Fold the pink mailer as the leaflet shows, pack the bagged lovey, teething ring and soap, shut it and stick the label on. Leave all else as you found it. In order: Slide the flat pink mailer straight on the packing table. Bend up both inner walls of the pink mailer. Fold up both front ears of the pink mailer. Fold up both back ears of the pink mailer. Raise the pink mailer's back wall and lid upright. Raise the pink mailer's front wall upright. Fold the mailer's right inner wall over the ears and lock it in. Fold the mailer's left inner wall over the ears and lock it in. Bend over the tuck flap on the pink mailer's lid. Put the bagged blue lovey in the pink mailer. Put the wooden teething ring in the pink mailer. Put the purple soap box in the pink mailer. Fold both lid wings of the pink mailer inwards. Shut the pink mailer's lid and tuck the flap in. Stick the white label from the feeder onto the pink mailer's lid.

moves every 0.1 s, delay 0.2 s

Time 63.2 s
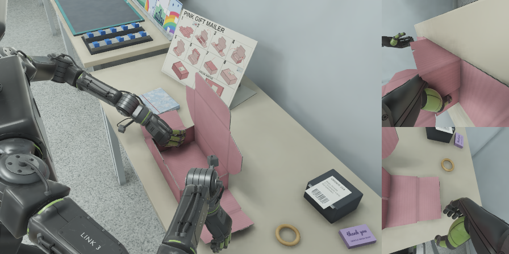C541 R506714385454588514584548474057t515511625i521583625m504582626r487582622l473585609e480646313 L488721487575554538467480592000t518460624i525446627m505449624r488451620l472451609e381670525

hold
hold
hold
R499499501
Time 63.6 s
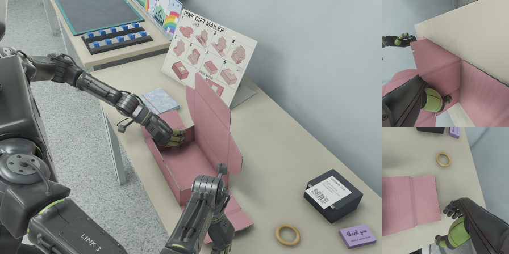C541 R507716384453586518581550470057t515511625i521583625m504582626r487582622l473585609e480647313 L488721487575554538467480592000t518460624i525446627m505449624r488451620l472451609e381670525

hold
hold
R500499501
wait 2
R501513504501500504500
R501525507502500507500e504508509
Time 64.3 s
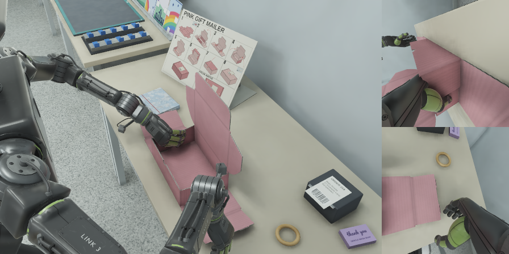C541 R506716384453587517581550471057t515511625i521583625m504582626r487582622l473585609e480647313 L488721487575554538467480592000t518460624i525446627m505449624r488451620l472451609e381670525

R496519513e506507512
R493506519
R490500523500500500500
R489498523
